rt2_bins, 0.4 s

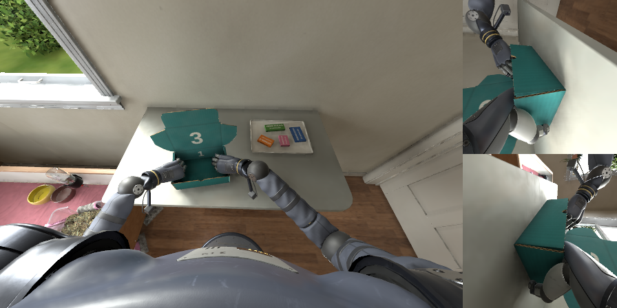R 475 65 876, 72 15 -68, -20 98 -1, 42, tips 17 20 123, 21 79 126, 4 75 126, -13 77 122, -28 81 110. L 429 266 874, 71 19 -67, -25 97 2, 9, tips 14 -26 125, 21 -50 125, 4 -51 125, -13 -50 123, -28 -49 109. Base. Head 5 56. Camera 121 5 1482, 55 5 -83, 8 -100 0

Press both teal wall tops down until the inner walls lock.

0 124 126 149 123 145 128 0 126 113 128 128 142 127 128 147 128 128 146 128 128 138 123 120 129 164 122 156 129 155 129 135 127 128 110 127 128 114 128 128 111 127 127 113 128 128 128 128 128 128
